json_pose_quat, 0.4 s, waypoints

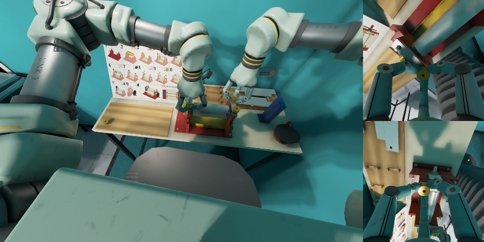R 500 -139 149, 0 0 -100, -94 34 0, 18, tips 0 -17 146, 18 6 147, -12 10 145. L 424 39 135, 0 0 -100, -14 -99 0, 18, tips 0 17 132, 15 -9 132, -15 -7 131. Base. Camera 97 13 514, 56 10 -83, 18 -98 0
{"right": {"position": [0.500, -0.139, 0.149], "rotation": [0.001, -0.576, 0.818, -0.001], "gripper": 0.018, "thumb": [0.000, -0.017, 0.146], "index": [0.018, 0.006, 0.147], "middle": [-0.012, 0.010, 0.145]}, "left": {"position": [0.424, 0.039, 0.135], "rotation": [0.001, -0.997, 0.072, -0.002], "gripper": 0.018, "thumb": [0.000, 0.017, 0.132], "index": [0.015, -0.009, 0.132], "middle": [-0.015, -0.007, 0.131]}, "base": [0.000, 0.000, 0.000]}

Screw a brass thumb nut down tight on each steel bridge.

{"right": {"position": [0.499, -0.141, 0.149], "rotation": [0.000, -0.424, 0.906, -0.001], "gripper": 0.004, "thumb": [0.000, 0.005, 0.134], "index": [-0.015, -0.006, 0.125], "middle": [0.012, -0.006, 0.127]}, "left": {"position": [0.425, 0.039, 0.136], "rotation": [0.000, -0.967, 0.253, -0.001], "gripper": 0.004, "thumb": [0.000, 0.004, 0.123], "index": [-0.003, 0.003, 0.118], "middle": [0.003, 0.002, 0.117]}, "base": [0.000, 0.000, -0.001]}
